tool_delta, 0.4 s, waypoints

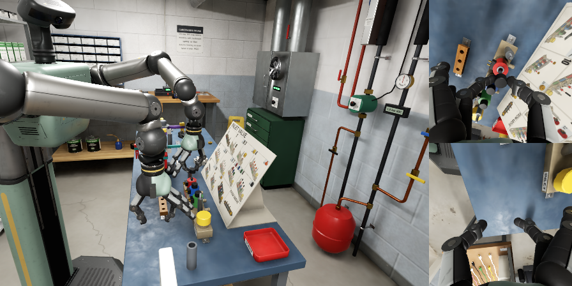R -146 445 576, 1 100 0, 98 -1 19, 49, tips 0 -34 144, 23 103 129, 0 32 146, -23 103 129. L -68 431 873, -2 100 0, 81 2 58, 19, tips 0 20 145, 23 -90 138, 0 -17 147, -23 -90 139. Base. Camera 564, 2 35 94, 100 -5 0

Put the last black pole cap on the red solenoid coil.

R501500499500500500499t500500500i500499501m500500500r500499500 L498498506500499500485t500496499i500500500m500505498r500501500 B500499500
